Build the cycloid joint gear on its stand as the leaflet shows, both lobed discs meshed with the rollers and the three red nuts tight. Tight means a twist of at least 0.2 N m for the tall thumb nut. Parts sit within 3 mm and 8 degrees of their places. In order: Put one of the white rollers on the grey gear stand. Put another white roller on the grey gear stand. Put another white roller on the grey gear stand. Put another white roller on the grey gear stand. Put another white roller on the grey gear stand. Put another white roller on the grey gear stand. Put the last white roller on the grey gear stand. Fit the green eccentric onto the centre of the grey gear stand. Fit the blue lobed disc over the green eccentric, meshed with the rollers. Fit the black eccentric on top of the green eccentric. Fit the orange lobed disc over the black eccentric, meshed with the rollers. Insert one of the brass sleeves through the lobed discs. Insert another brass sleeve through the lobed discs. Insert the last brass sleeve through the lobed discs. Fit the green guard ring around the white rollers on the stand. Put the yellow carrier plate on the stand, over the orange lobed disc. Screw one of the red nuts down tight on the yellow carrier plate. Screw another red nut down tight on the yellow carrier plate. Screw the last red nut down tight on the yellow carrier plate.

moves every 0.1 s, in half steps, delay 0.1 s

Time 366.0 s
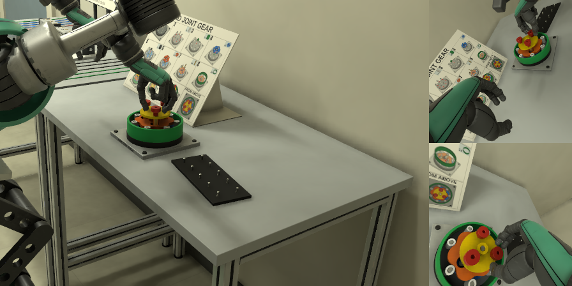C524 R473627583500600501600500503033t515522624i523570626m507571625r490540566l479539560e475549508 L417613639501600500400501509036t515479625i524428626m506428625r490460566l479461559e311578636

Rt500504500i500495500m500495500
Rt500505500i500494500
Ri500494500m500495500
Rt500504500i500494500m500495500
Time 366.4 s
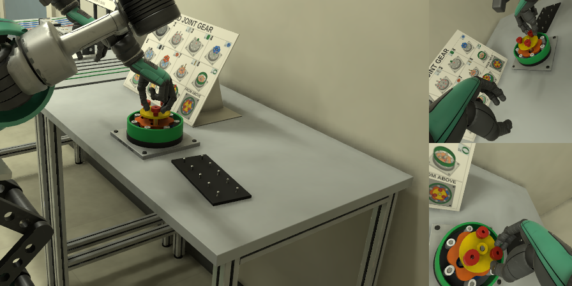C524 R473627583500600501600500502024t515527624i523566626m507566625r490540566l479539560e475549508 L417613639501600500400501509036t515479625i524428626m506428625r490460566l479461559e311578636

Rt500504500i500499500m500495500
Rt500504500m500495500
Rt501509498i499492498m500496498l500500499
Rt502520493i499486495m499491495r500500497l501500498
R498500500500502500500t503524491i498484495m499489494l501500497
R498498502502508500500r500500497
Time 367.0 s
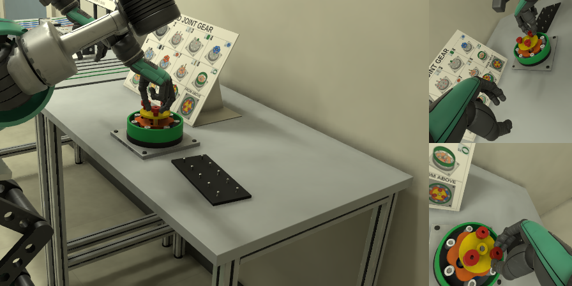C524 R473627583500600501600500502018t515530624i524563626m506562625r490540564l479539558e475549508 L417613638500600500400501509036t515479625i524428626m506428625r490460566l479461559e311578636

R496498503502520500500t503523492i497484495m500490496r500500497l501501497
R498498502500538500500t504526490i497482494m500488495r500500497
R498498502500560500500t505529488i497480493m499486494r500500497l500500498
R498498502500584500500t507530488i497481493r500501497l500500498e477514560
